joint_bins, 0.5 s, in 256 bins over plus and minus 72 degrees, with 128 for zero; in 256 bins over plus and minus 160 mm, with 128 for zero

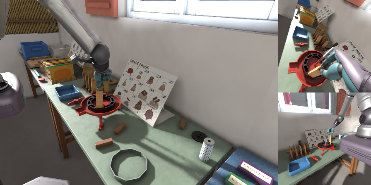R joints 31 32 8 112 53 48 -121, 463 -41 215, -3 9 -100, 55 83 7, 1, tips 15 37 124, 23 54 125, 7 53 125, -10 43 56, -22 42 51. Torso joints 741. Base. Camera 160 -728 569, 56 69 -46, 79 -61 5

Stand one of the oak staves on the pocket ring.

129 127 131 134 133 121 119 0 128 128 128 128 128 128 128 128 128 128 128 128 128 128 128 128 128 128 128
